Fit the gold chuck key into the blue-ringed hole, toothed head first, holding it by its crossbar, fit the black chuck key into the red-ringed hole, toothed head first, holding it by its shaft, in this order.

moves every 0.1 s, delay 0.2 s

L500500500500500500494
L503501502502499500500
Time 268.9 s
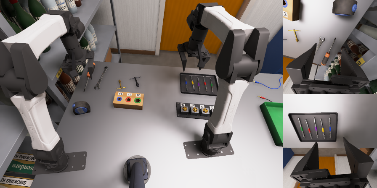C554 R562631378499600501400499491075 L434631364501600501400501491075

L507502504504498501500
L517506508508496502500
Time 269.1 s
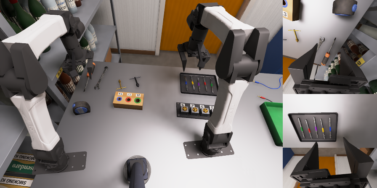C554 R562631378499600501400499491075 L434631364501600501400501491069

L530510512512494503500
L545515516515492503500
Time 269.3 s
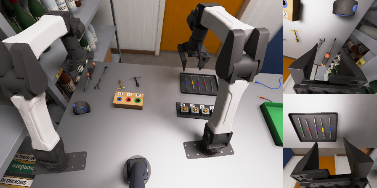C554 R562631378499600501400499491075 L435631363501600502400501491069

L557520520518489503500
L564523524520487503500
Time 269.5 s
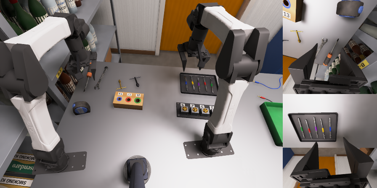C554 R562631378499600501400499491075 L441633364499600506400500491069

L567525526521486503500
L564524526522486503500
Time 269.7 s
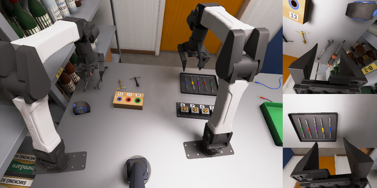C554 R562631378499600501400499491075 L448636364498599510401499489069

L556524526521486503500
L544522523519486502500
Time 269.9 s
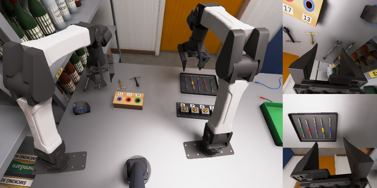C554 R562631378499600501400499491075 L460640367495598520401499485069

L533519521517487502500
L522515518515489501500
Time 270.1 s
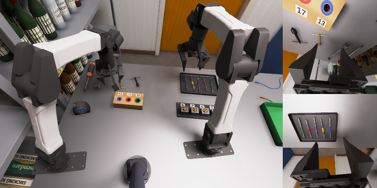C554 R562631378499600501400499491075 L468644369493596528402499480069

L514511515512491501500
L507507512509493501500
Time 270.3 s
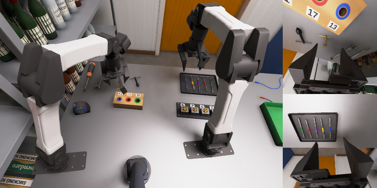C554 R562631378499600501400499491075 L472646370491594532403499477069

hold
hold
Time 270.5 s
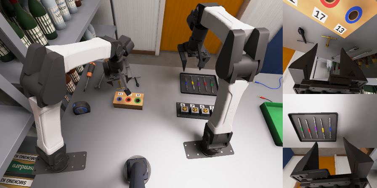C554 R562631378499600501400499491075 L474648371490593536404500474069

L500502505
hold
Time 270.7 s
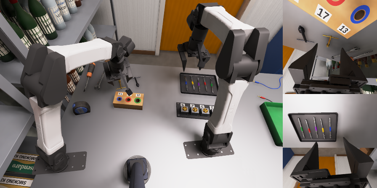C554 R562631378499600501400499491075 L474648372489592538404500472069

hold
L499503503502499501500
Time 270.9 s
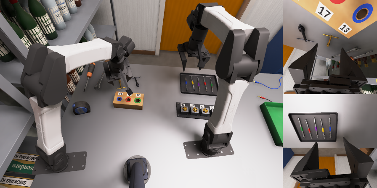C554 R562631378499600501400499491075 L474648373489591539404501471069

L499506503505501501500
L498510504507504502500
L499513506510505502500
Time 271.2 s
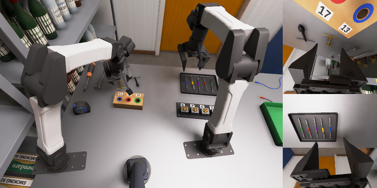C554 R562631378499600501400499491075 L474648373489591539404501471069

L500513510512506502500
L501514512
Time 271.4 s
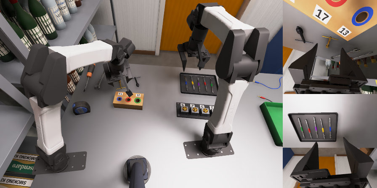C554 R562631378499600501400499491075 L474651372488591540404499472069

L502513513509504501500
L503511512
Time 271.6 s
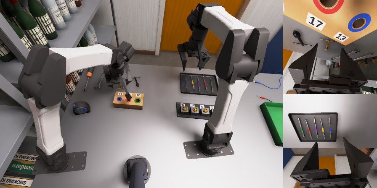C554 R562631378499600501400499491075 L473653371488590542403499474069

L504509510
L503509507503501500500
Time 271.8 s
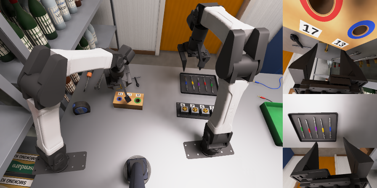C554 R562631378499600501400499491075 L473656372488588545403499476069

L502507506
L500505504
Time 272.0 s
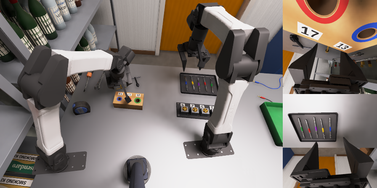C554 R562631378499600501400499491075 L473657373488587547403500477069

hold
hold
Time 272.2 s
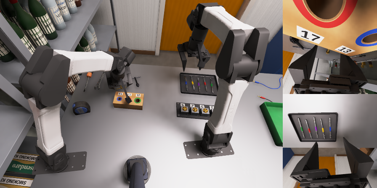C554 R562631378499600501400499491075 L474658374489587548403500477069

L500502502501500501477
hold
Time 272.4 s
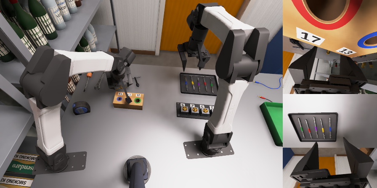C554 R562631379499600501400499491075 L474658374489587548403500477069

hold
hold
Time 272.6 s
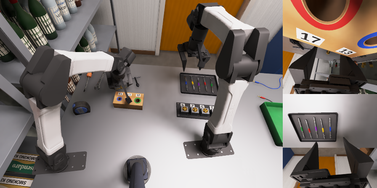C554 R562631379499600501400499491075 L474658374489587549403500477054

L499501501
L498495499500500501500
L497487496499500502490
L496477496
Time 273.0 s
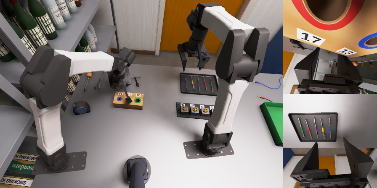C554 R562631379499600501400499491075 L474658374489587549403500477054

L496470496
L495475496
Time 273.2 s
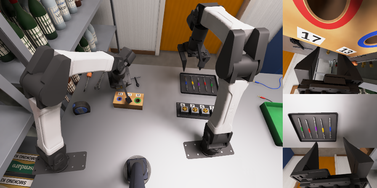C554 R562631378499600501400499491075 L474657374489587549403500477053

L495485495498500502500
hold
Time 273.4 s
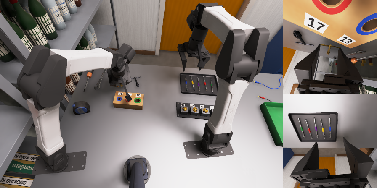C554 R562631378499600501400499491075 L474651374489586549403501477053

hold
L497497497498503504500
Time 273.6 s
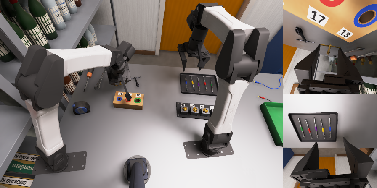C554 R562631378499600501400499491075 L474650374488587548403500477053

L497495497497506507500
L497491495496511512500
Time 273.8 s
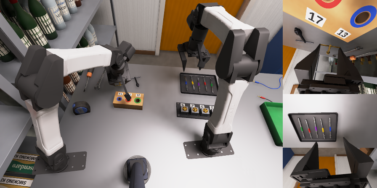C554 R562631378499600501400499491075 L473650373488587548403499477053

L495489492493517518500
L492484487491523525500
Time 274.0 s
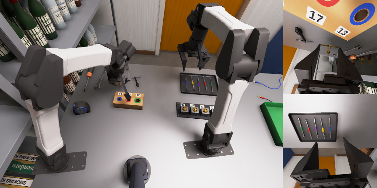C554 R562631378499600501400499491075 L474649373488587547402497480053

L489481484489528530500
L486478481487531535500
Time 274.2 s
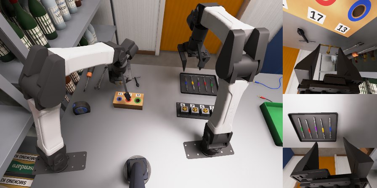C554 R562631378499600501400499491075 L475647373486587547401492486053

L483478479486533537500
L481477478485533539500
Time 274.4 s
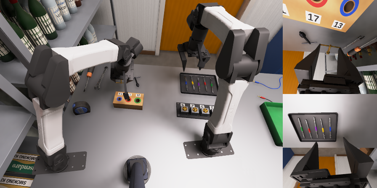C554 R562631379499600501400499491075 L476644372482587546402481499053

L480477478485534540500
L481477479485534540500
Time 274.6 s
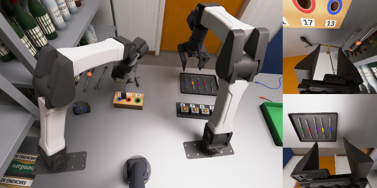C554 R562631378499600501400499491075 L476642370477586545407467514053

L482478480486534540500
L484479481486534539500
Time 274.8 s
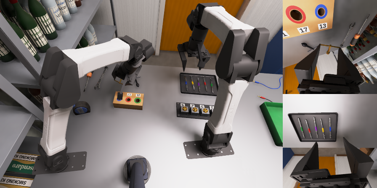C554 R562631379499600501400499491075 L475639367470584544417454530053

L485480483487534539500
L488479485487535538500
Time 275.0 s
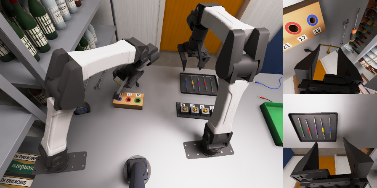C554 R562631379499600501400499491075 L474636363461581545435442549053

L491479486488535538500
L493481487488535538500
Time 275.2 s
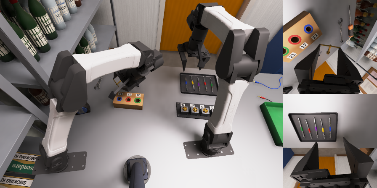C554 R562631378499600501400499491075 L473634360456577547454436562053

L496482489489535537500
L499484490490536536500
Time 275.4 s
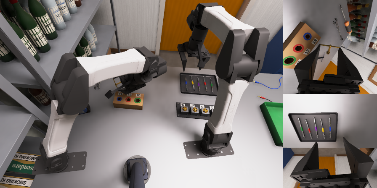C554 R562631379499600501400499491075 L473632357452572550476434571053

L502485492491536535500
L503487493491536535500
